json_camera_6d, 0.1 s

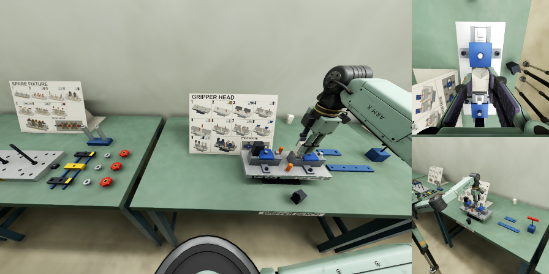R 367 36 519, 0 76 65, -3 65 -76, 27. Base. Head 1 41. Camera 537, 0 -76 -65
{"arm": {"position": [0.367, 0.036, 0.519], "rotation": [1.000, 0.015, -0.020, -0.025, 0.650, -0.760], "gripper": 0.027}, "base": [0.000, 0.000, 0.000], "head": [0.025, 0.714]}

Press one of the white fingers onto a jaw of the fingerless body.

{"arm": {"position": [0.367, 0.039, 0.522], "rotation": [1.000, 0.015, -0.020, -0.025, 0.650, -0.759], "gripper": 0.000}, "base": [0.000, 0.000, 0.000], "head": [0.026, 0.714]}
